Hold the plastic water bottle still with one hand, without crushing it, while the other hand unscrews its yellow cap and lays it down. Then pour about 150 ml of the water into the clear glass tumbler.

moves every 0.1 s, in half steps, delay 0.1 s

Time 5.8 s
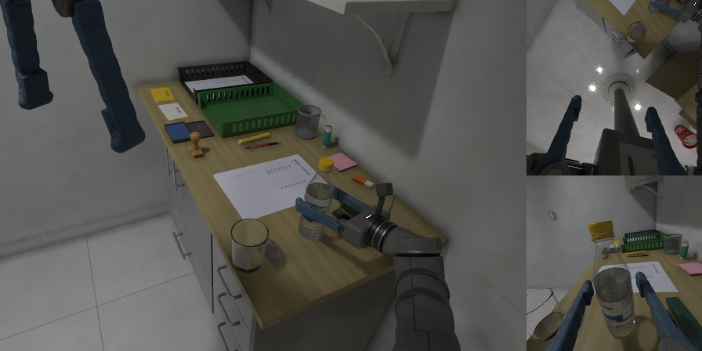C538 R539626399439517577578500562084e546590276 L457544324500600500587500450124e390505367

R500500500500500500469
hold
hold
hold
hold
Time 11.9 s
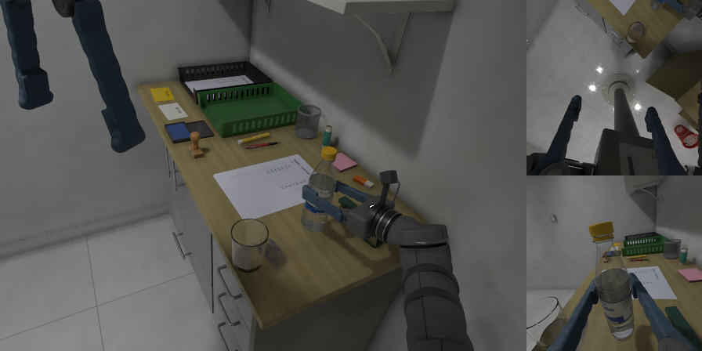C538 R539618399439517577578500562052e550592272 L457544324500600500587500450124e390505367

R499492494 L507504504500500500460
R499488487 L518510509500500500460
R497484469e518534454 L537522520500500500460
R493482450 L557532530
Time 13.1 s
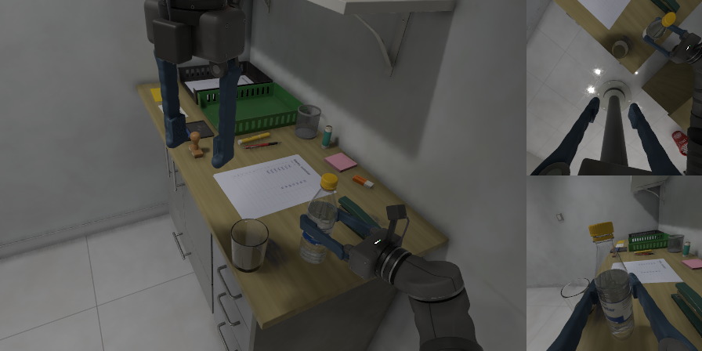C538 R536621374439517578579500562052e558608241 L489563342499600499586500449058e414513370

R496524488 L623572567
R499516494 L623570567
L623570567e599542484
L623570567e601544478
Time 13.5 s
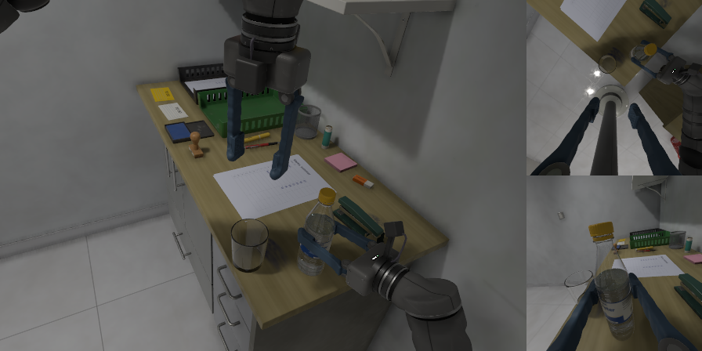C538 R536625372439517577579500562052e557610240 L511575354499600499586500448058e429518368

L621570568e604546470
L617566563502502497500
L604560557
L588550549
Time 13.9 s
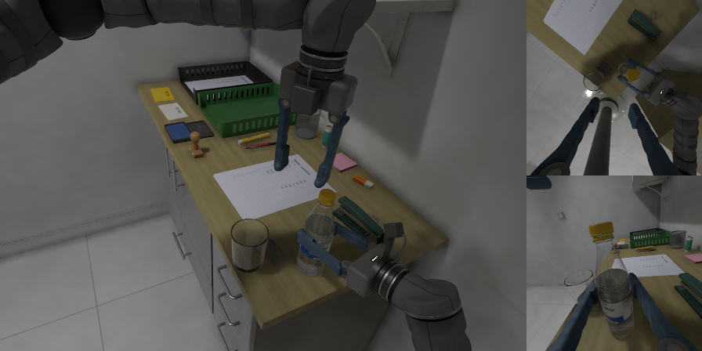C538 R536625372439517577578500562052e557610240 L527584363499600499585500448058e446525363

L567538537
L547526527
hold
L514506507
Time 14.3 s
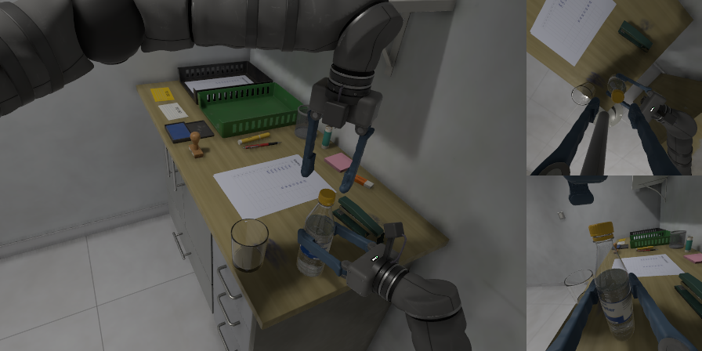C538 R536625372439517577578500562052e557610240 L537591368500600499585500448058e455528358

hold
R500500500
hold
hold
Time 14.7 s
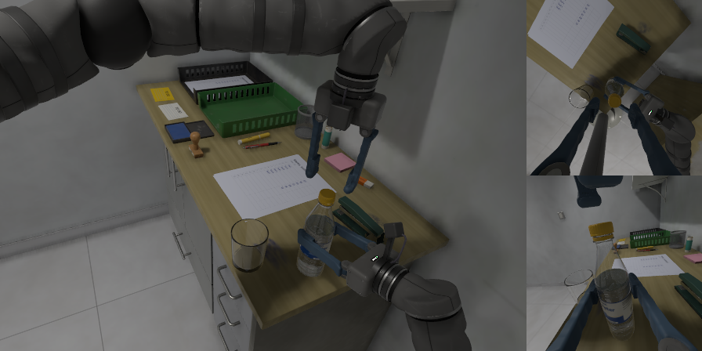C538 R536625372439517577578500562052e557610240 L538591369500600500585500448058e455528358

L500506500500500500490
L501512498
L502524497
L503534495
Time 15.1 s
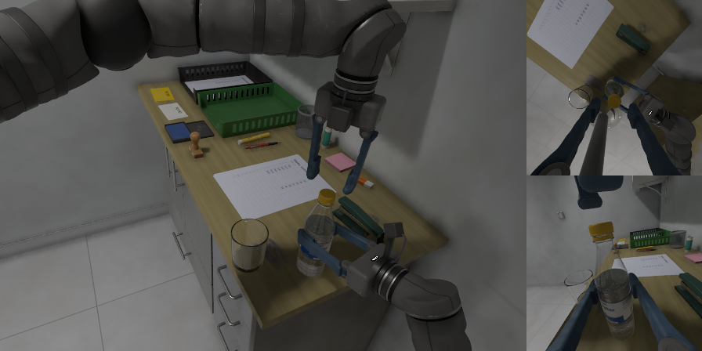C538 R536625372439517577578500562052e557610240 L538592369500600500585500448048e455529358

L502540494
L501538496
L501530498
L500522500
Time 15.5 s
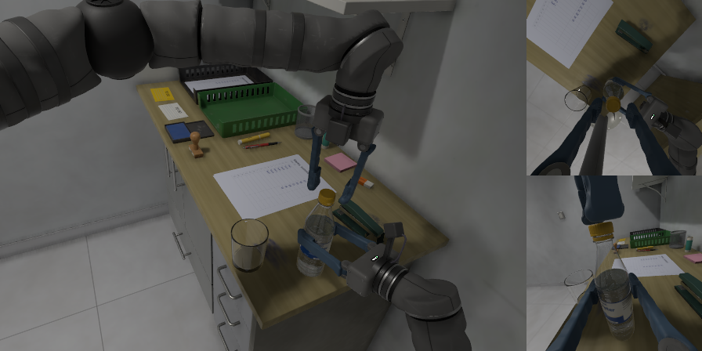C538 R536625372439517577578500562052e557610240 L539598368500600500585500448048e455532358

hold
hold
hold
L500500500500500500475
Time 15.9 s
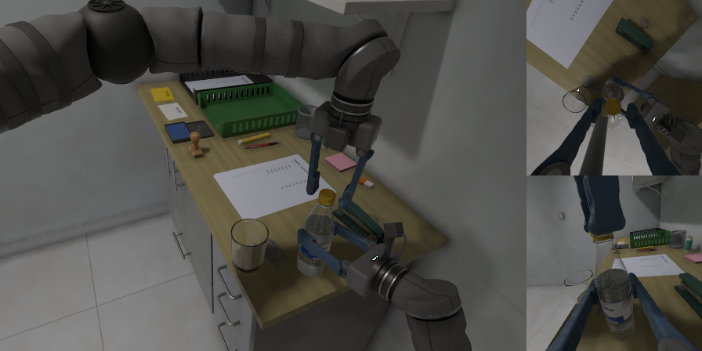C538 R536625372439517577578500562052e557610240 L539600368500600500585500448048e455533359

hold
hold
hold
hold
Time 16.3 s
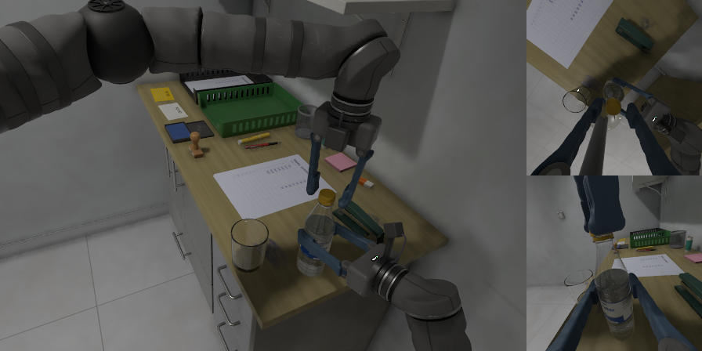C538 R536625372439517577579501562052e557609240 L538600368500600500585500448031e455533359

hold
hold
L500500500500500500491
hold
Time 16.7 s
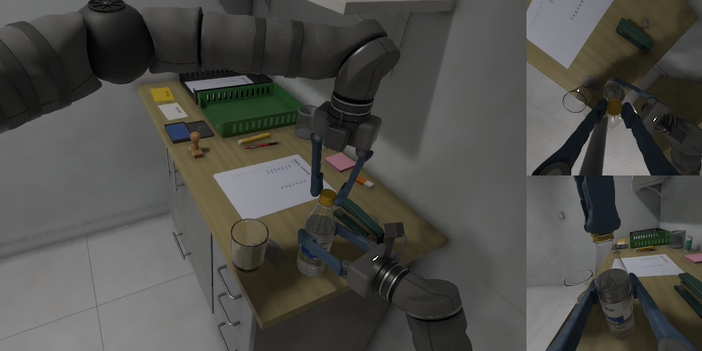C538 R536625372439517577578500562052e557609240 L538600368500600500585500448029e455533359

hold
L500500500500488500500
L500500500500472500500
L500500500500446500500
